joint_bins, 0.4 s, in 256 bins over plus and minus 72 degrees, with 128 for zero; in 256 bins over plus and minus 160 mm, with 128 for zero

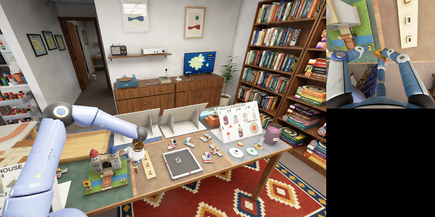R joints 12 47 -54 107 59 65 36, 373 -288 140, 17 19 -97, -63 -73 -26, 25, tips 0 -41 147, 11 5 148, -7 5 147. Torso joints 580. Base. Camera -207 -302 801, 85 -24 -47, -29 -96 -2

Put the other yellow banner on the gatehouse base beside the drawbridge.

123 124 137 133 115 129 92 18 128 128 128 128 128 128 125 128 129 128 128 128 128
